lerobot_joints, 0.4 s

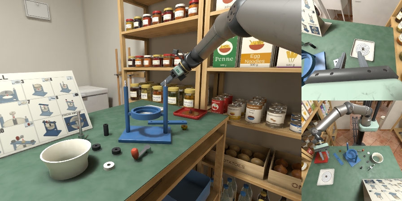R joints 51 64 8 44 46 60 92, 675 -473 187, 72 26 -64, 34 -94 0, 36. Torso joints 578. Base. Camera 166 212 292, 65 -73 -22, -75 -66 -2
{"j1.pos": 51.3, "j2.pos": 64.0, "j3.pos": 8.4, "j4.pos": 43.7, "j5.pos": 45.6, "j6.pos": 60.0, "j7.pos": 91.7, "grip.pos": 33, "t1.pos": 578.5, "forward.pos": 0.0, "left.pos": 0.0, "turn_left.pos": 0.0}

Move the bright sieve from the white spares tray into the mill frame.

{"j1.pos": 56.3, "j2.pos": 69.6, "j3.pos": 32.7, "j4.pos": 53.6, "j5.pos": 70.2, "j6.pos": 20.2, "j7.pos": 67.6, "grip.pos": 33, "t1.pos": 578.5, "forward.pos": -0.2, "left.pos": 0.0, "turn_left.pos": 0.0}
